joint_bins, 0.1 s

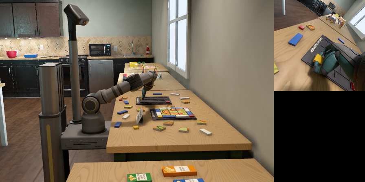R joints 6 63 81 82 -37 54 -19, 364 404 39, -25 1 -97, 4 100 0, 12, tips 15 22 91, 14 57 92, 5 38 53. Torso joints 453. Base. Camera 253 -1536 476, 4 98 -19, 100 -4 -1

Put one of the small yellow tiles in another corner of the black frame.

127 129 127 127 128 127 129 0 128 128 128 128 128 128 128 128 128 128 128 128 128
